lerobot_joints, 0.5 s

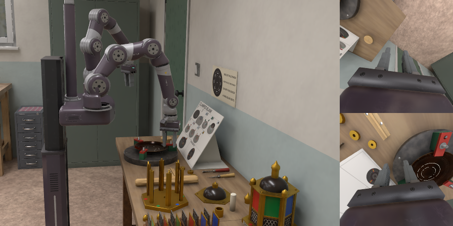R joints -7 33 33 97 1 16 -61, 414 -143 927, 0 1 -100, -92 40 0, 39. L joints 41 -10 19 125 1 40 -12, 269 364 1158, 8 5 -100, -48 87 1, 34. Torso joints 814. Base. Camera 23 -1826 1470, 22 95 -22, 98 -22 3
{"right_j1.pos": -7.1, "right_j2.pos": 33.2, "right_j3.pos": 33.5, "right_j4.pos": 97.0, "right_j5.pos": 1.4, "right_j6.pos": 16.1, "right_j7.pos": -60.5, "right_grip.pos": 41, "left_j1.pos": 40.6, "left_j2.pos": -9.7, "left_j3.pos": 18.6, "left_j4.pos": 125.4, "left_j5.pos": 1.1, "left_j6.pos": 40.1, "left_j7.pos": -12.4, "left_grip.pos": 36, "t1.pos": 814.0, "forward.pos": 0.0, "left.pos": 0.0, "turn_left.pos": 0.0}

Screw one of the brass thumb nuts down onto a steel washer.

{"right_j1.pos": 3.1, "right_j2.pos": 38.3, "right_j3.pos": 30.1, "right_j4.pos": 89.9, "right_j5.pos": -0.8, "right_j6.pos": 21.2, "right_j7.pos": -111.1, "right_grip.pos": 41, "left_j1.pos": 40.6, "left_j2.pos": -9.7, "left_j3.pos": 18.6, "left_j4.pos": 125.4, "left_j5.pos": 1.0, "left_j6.pos": 40.1, "left_j7.pos": -12.3, "left_grip.pos": 36, "t1.pos": 814.0, "forward.pos": 0.0, "left.pos": 0.0, "turn_left.pos": 0.0}
